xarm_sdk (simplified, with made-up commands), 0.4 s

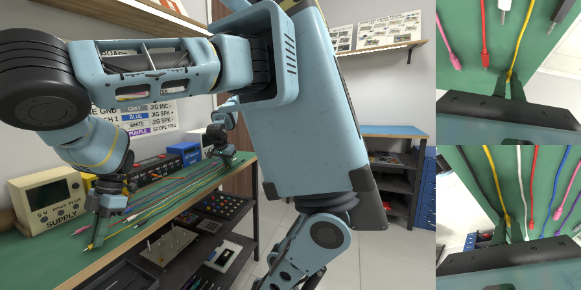R 351 -186 816, -2 -43 -90, 100 -3 -1, 11. L 363 461 815, 1 42 -91, -100 2 0, 11. Base. Camera -157 659 1143, 54 -81 -22, -84 -54 -6
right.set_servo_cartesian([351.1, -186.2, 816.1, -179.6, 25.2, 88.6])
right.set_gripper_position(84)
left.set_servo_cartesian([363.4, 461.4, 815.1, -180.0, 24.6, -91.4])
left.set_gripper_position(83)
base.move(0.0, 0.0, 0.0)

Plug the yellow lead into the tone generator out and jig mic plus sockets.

right.set_servo_cartesian([361.8, -159.3, 843.2, -180.0, 25.1, 95.4])
right.set_gripper_position(1)
left.set_servo_cartesian([367.4, 418.2, 853.9, -180.1, 24.4, -96.5])
left.set_gripper_position(2)
